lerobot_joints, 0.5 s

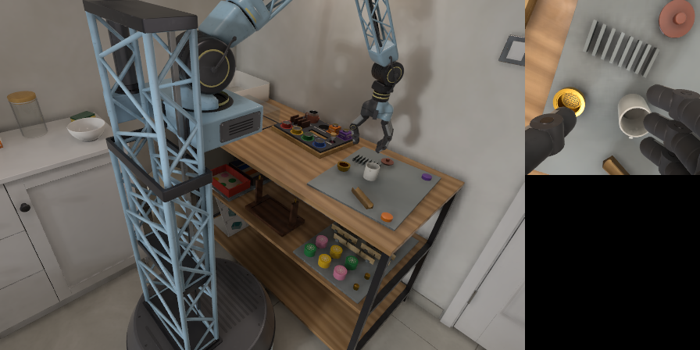R joints 12 48 -7 103 12 29 39, 691 -195 924, 1 0 -100, 40 -92 0, 67, tips 0 -49 176, 30 41 178, 0 42 178, -30 42 178. Torso joints 635. Base. Camera -413 -721 1499, 59 59 -55, 73 -68 5
{"j1.pos": 11.5, "j2.pos": 47.6, "j3.pos": -7.5, "j4.pos": 103.4, "j5.pos": 11.7, "j6.pos": 29.4, "j7.pos": 39.5, "grip.pos": 44, "thumb_x.pos": 0.0, "thumb_y.pos": -48.7, "thumb_z.pos": 175.7, "index_x.pos": 30.3, "index_y.pos": 41.5, "index_z.pos": 177.9, "middle_x.pos": 0.0, "middle_y.pos": 42.0, "middle_z.pos": 177.9, "ring_x.pos": -30.3, "ring_y.pos": 41.6, "ring_z.pos": 178.0, "t1.pos": 635.3, "forward.pos": 0.0, "left.pos": 0.0, "turn_left.pos": 0.0}

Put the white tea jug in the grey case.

{"j1.pos": 17.3, "j2.pos": 51.4, "j3.pos": -6.3, "j4.pos": 103.2, "j5.pos": 11.9, "j6.pos": 25.8, "j7.pos": 34.7, "grip.pos": 41, "thumb_x.pos": 0.0, "thumb_y.pos": -45.1, "thumb_z.pos": 175.7, "index_x.pos": 30.3, "index_y.pos": 40.5, "index_z.pos": 177.9, "middle_x.pos": 0.0, "middle_y.pos": 41.1, "middle_z.pos": 178.4, "ring_x.pos": -30.3, "ring_y.pos": 41.4, "ring_z.pos": 177.9, "t1.pos": 635.4, "forward.pos": 0.0, "left.pos": 0.0, "turn_left.pos": 0.0}
